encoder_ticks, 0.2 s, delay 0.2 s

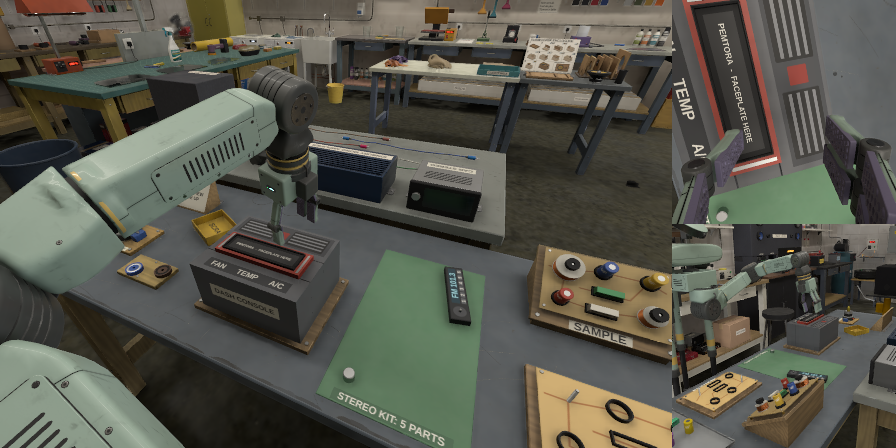R joints -85 111 73 101 77 93 -93, 675 260 203, 21 12 -97, 94 -30 17, 69. Torso joints 602. Base. Camera 239 28 545, 78 26 -58, 32 -95 0
1076,3310,2877,3201,2922,3101,984,69,602,0,0,2048

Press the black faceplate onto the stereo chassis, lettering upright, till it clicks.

1074,3295,2864,3354,3032,2987,965,69,602,0,0,2048
